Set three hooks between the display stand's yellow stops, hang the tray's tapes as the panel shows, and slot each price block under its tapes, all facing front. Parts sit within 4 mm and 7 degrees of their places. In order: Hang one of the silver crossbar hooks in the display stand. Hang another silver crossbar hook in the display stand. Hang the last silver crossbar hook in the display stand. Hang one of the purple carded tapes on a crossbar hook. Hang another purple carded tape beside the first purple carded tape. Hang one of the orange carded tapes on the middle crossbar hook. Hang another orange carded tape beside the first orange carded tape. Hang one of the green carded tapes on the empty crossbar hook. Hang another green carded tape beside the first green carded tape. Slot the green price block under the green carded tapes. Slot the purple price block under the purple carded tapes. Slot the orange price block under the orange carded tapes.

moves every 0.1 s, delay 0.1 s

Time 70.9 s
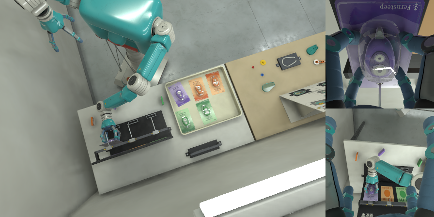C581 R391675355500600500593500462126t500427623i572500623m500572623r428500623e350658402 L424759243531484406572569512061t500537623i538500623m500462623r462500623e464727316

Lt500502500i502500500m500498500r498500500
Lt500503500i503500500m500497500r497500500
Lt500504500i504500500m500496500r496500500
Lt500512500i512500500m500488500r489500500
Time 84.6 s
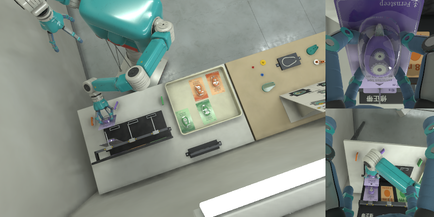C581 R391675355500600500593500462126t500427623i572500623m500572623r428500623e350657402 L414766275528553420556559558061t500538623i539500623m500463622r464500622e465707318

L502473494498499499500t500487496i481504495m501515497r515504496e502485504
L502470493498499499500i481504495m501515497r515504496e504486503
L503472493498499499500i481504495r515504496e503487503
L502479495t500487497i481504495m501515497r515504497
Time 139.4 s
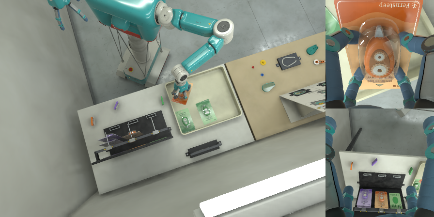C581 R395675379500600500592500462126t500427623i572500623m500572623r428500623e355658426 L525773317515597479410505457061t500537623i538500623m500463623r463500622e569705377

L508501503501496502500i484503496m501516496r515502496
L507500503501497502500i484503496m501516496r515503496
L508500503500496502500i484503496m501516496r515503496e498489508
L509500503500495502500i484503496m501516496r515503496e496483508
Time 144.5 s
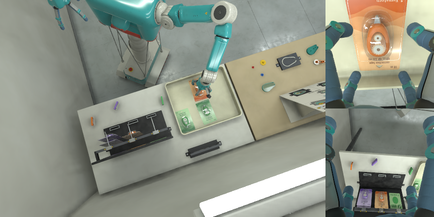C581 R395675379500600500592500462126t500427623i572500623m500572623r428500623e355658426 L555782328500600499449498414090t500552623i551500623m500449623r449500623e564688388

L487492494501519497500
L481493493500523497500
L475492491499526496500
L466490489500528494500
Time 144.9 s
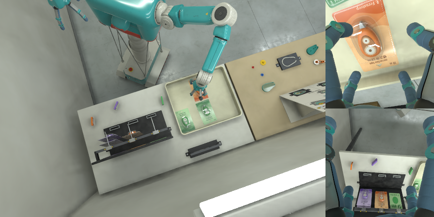C581 R395675379500600500592500462126t500427623i572500623m500572623r428500623e355658426 L548779325503600499425501434090t500552623i552500623m500449623r449500623e565690387

L459489488500527492500
L459489489499524492500
L461489490498523492500
L460489491498523490500e495563462
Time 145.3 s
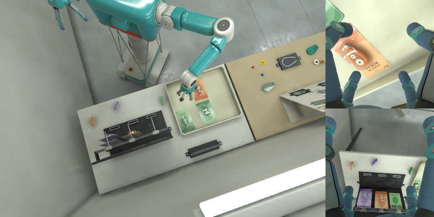C581 R395675379500600500592500462126t500427623i572500623m500572623r428500623e354658426 L531774319513599495406511468090t500552623i552500623m500449623r449500623e570705378

L456489492498524489500
L455488492497525488500e472531458
L457489494496526487500e469511463
L458489495496525486500e469498467
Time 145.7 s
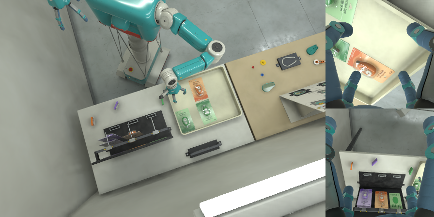C581 R395675379500600500592500462126t500427623i572500623m500572623r428500623e354658426 L512770314526595483404527505090t500552623i552500623m500449623r449500623e563727361

L460489496495525486500e466491470
L462490496495524485500e467486474
L464490496495523485500e466484476
Re500502500 L465490495494523484500e465481480
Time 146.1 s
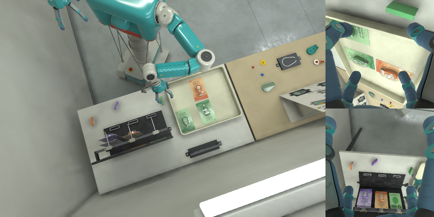C581 R395675379500600500592500462126t500427623i572500623m500572623r428500623e354657426 L495765311537586464421549536090t500552623i552500623m500449623r449500623e548724347

L466492495494523483500e465479483
L468492495493522482500e464475486
L469493495493521481500e461476488
L470493493492519480500e458474491
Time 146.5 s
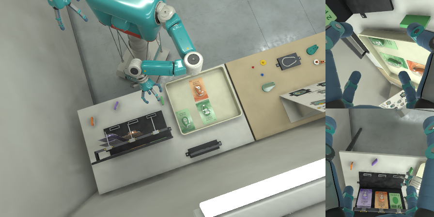C581 R395675379500600500592500462126t500427623i572500623m500572623r428500623e355658426 L480762308542570443453571553090t500552623i552500623m500449623r449500623e532715339

L471495492492518480500e458475494
L473495490492517479500e456474498
L474496489491516478500e453474501
L475497487490515477500e455486501
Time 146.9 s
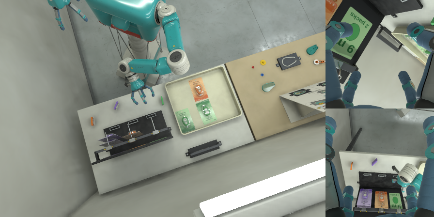C581 R395675379500600500592500462126t500427623i572500623m500572623r428500623e355658426 L468759303543548424493586550090t500552623i552500623m500449623r449500623e513703337

L475497484490514477500e461498500
L477499480489512476500e463505500
L477500478488510476500e463509501
L478501475488507476500e464512502
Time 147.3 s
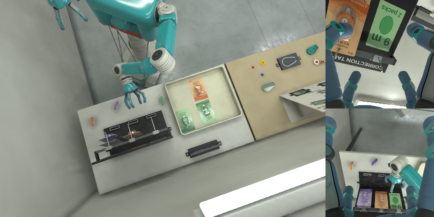C581 R395675379500600500592500462126t500427623i572500623m500572623r428500623e354657426 L457758295538519410534588533090t500552623i552500623m500449623r449500623e494701337

L480502472489505476500e466515503
L483503473491503479500e471517503
L487502476492502483500e477516503
L491501482494501488500e482513503
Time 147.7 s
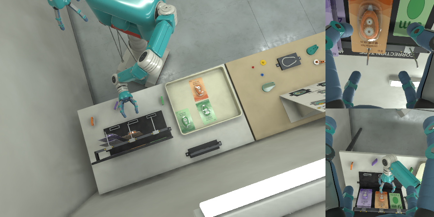C581 R395675379500600500592500462126t500427623i572500623m500572623r428500623e355658426 L448759282534492406564575517090t500552623i552500623m500449623r449500623e479707338

L494501487497500491500
L497500493498500495500
hold
hold
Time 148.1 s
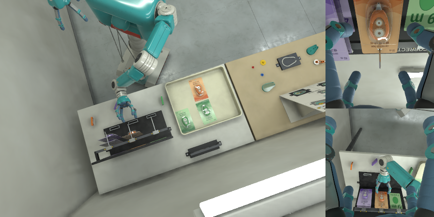C581 R395675379500600500592500462126t500427623i572500623m500572623r428500623e355658426 L445759277533484407572568513090t500552623i552500623m500449623r449500623e473712339

hold
hold
L504498491501500501500
L507497480
L509497476501500501500
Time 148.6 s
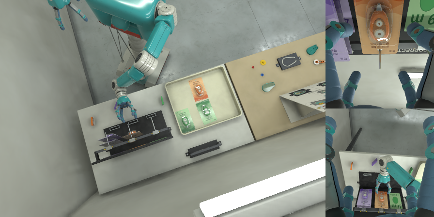C581 R395675379500600500592500462126t500427623i572500623m500572623r428500623e354658426 L446759276532485407572568514090t500552623i552500623m500449623r449500623e474712339

L509497476501501501500
L509496476e515507494
L509496477501501501500e517511492
L509497478e516512494
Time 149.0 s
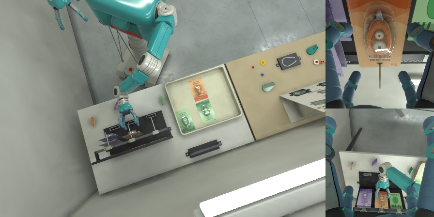C581 R395675379500600500592500462126t500427623i572500623m500572623r428500623e354658426 L450758265532486406571569514090t500552623i552500623m500449623r449500623e479714337

L507496480
L506497486
L503498492
hold
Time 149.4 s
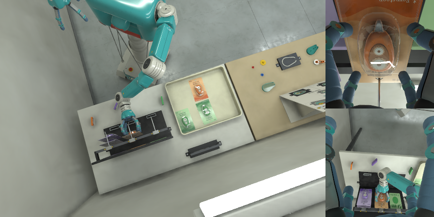C581 R395675379500600500592500462126t500427623i572500623m500572623r428500623e354657426 L453758256532487406571569515090t500552623i552500623m500449623r449500623e484717335

L501498500500500501500
hold
hold
L500499501t500494500i495500500m500505500r505500500
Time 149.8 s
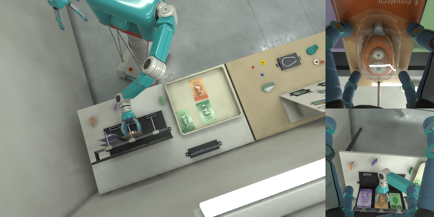C581 R395675379500600500592500462126t500427623i572500623m500572623r428500623e354658426 L453758255532488406570570515090t500552623i552500623m500449623r449500623e484718335

Lt500486500i487500500m500512500r513500500
Lm500512500
Lt500491500i489500500m500511500r506500500
Lt500497500r506500500
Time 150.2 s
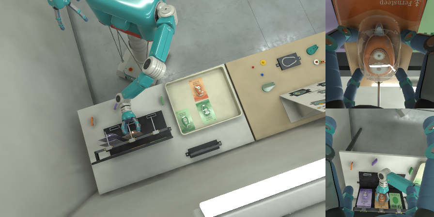C581 R395675379500600500592500462126t500427623i572500623m500572623r428500623e354658426 L453758255532488406570570515068t500540623i542500623m500459623r459500623e484718335

Lt500493499i487500498m500512498r512500498
Lt500487497i481500495m500518495r520500495
Lt500486497i480500495
Lt500487497r516500496
Lm500516496
hold
